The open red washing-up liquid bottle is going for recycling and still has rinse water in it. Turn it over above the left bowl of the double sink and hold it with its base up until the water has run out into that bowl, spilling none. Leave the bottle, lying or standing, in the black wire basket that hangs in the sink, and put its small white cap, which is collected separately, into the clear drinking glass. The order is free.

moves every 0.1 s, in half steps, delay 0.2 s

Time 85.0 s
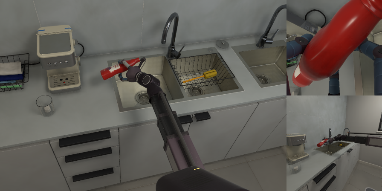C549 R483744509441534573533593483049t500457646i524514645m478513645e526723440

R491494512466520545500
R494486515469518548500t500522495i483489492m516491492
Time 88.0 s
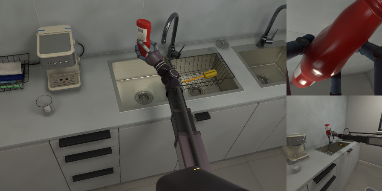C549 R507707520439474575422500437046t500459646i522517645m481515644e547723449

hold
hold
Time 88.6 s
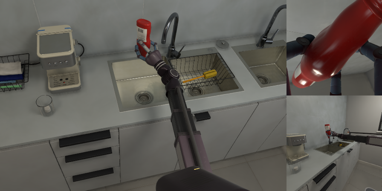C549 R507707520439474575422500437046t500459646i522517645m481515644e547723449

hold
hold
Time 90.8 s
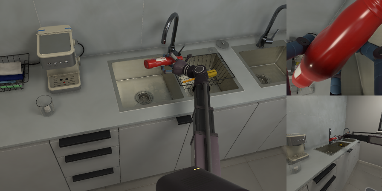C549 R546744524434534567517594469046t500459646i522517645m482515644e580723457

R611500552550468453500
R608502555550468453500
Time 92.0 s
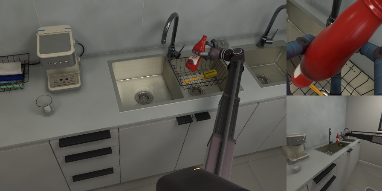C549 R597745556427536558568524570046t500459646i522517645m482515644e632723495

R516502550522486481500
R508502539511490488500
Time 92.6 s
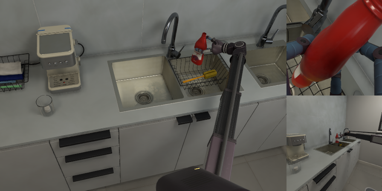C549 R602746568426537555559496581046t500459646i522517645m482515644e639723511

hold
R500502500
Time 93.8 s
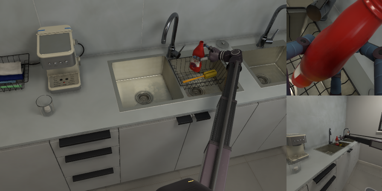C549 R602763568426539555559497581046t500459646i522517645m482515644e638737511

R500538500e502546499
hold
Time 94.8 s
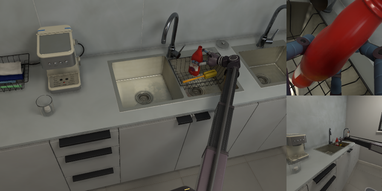C549 R602771568426537555559497581046t500458646i522517645m482515644e639748511

Rt500499500i501501500m498501500
Rt500499500i502501500m497501500
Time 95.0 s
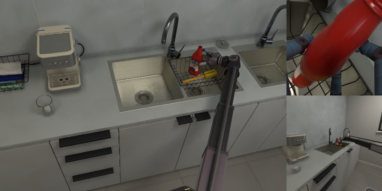C549 R602771568426537555559497581049t500456646i523518645m481516644e639748511

Rt500494500i508504500m491503501
Rt500488500i517507501m480508502
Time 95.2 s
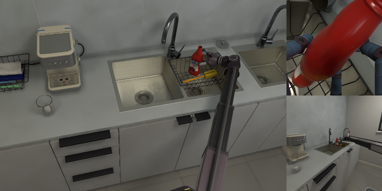C549 R602771568426538555559497581051t500455646i524519645m481517644e639748511

Rt500485500i521508501m476510502
Rt500485500i520508501m477510502
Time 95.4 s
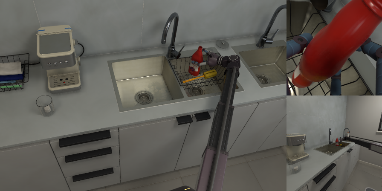C549 R602771568426538555559497581059t500452646i528520645m476518644e639748511

Rt500492500
Rt500498500
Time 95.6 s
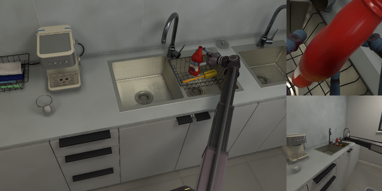C549 R602771568426538555559497581087t500442647i542526647m460525646e639748511

Rt500502500m497501500
Rt500504500
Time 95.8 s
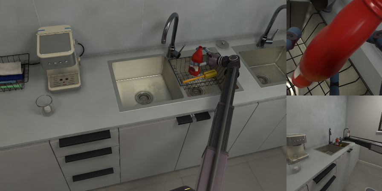C549 R602771568426538555559497581103t500437647i550529647m451529647e638748511

R502500499
R512500493i501500500
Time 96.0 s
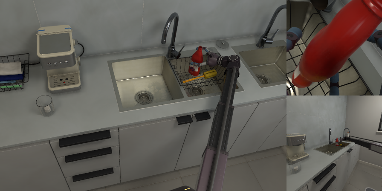C549 R602771568426538555559497581103t500439647i551530647m449529647e638748511

R524496486501500502500
R541486476504500507500
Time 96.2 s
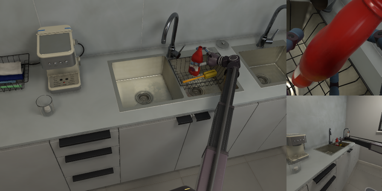C549 R602771568426538555559497581102t500440647i551530647m449529647e639748511

R554472469507500512500
R560456462511500520500
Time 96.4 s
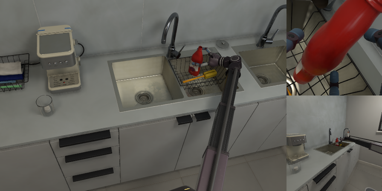C549 R605771567425537556559497581102t500440647i551529647m449529647e640748510

R559442457516500525500
R559432457517500529500
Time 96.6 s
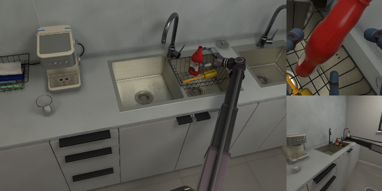C549 R610768563424532556559497581102t500440647i551529647m449529647e645748507

R559430457519498530500
R558434459517498529500
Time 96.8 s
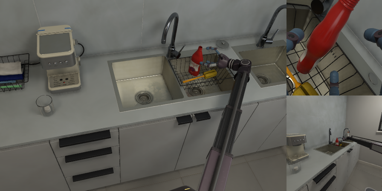C549 R615762559422523558559498581102t500440647i551529647m449529647e651748503

R553442462514498524500
R544460468510500517500
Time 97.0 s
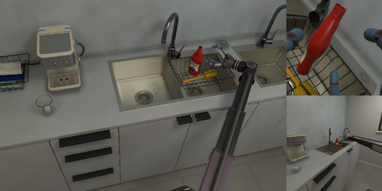C549 R621756556420512559559499581102t500440647i551529647m449529647e657748498

R533476476506500510500
R518490486
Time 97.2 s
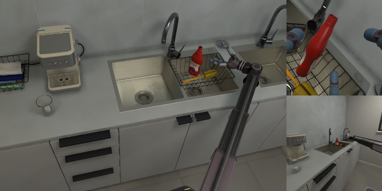C549 R625750552419504559559500581102t500440647i551529647m449529647e662748495

R507496496501500502500
hold
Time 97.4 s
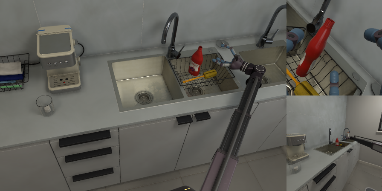C549 R629748550419500559559500581102t500440647i551529647m449529647e666748492

hold
hold
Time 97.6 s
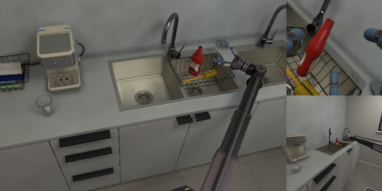C549 R629748550419500559559500581102t500440647i551529647m449529647e666748492

hold
hold
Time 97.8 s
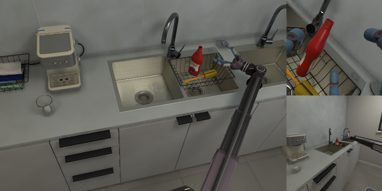C549 R629748550419500559559500581102t500440647i551529647m449529647e666748492

hold
hold
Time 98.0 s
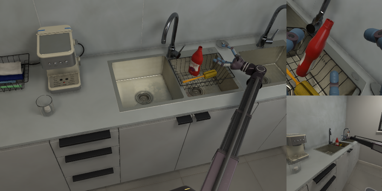C549 R629748550419500559559500581102t500440647i551529647m449529647e666748492

hold
hold
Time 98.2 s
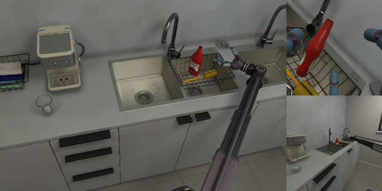C549 R629748550419500559559500581102t500440647i551529647m449529647e666748492

hold
hold
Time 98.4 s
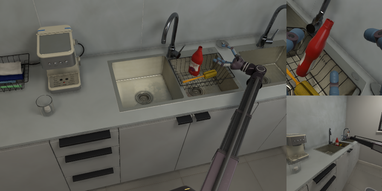C549 R629748550419500559559500581102t500440647i551529647m449529647e666748492

hold
hold
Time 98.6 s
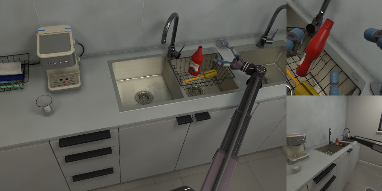C549 R629748550419500559559500581102t500440647i551529647m449529647e666748492

hold
hold
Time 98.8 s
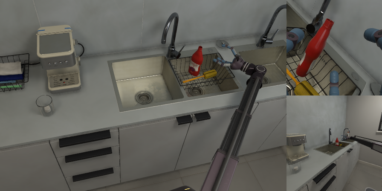C549 R629748550419500559559500581102t500440647i551529647m449529647e666748492

hold
hold
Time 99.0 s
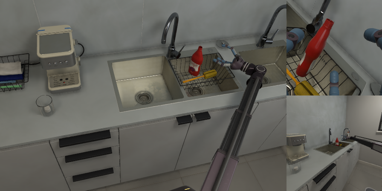C549 R629748550419500559559500581102t500440647i551529647m449529647e666748492

done
